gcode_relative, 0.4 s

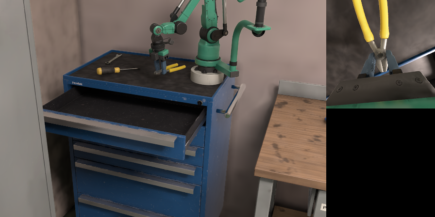R 217 -2 1026, -16 -8 -98, -48 88 0, 24. Camera 782 1438 1543, -34 -85 -41, -93 37 1

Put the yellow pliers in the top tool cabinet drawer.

G91 G1 X48.6 Y67.1 Z15.6 A0.0 B-0.2 C-14.0 S0.0
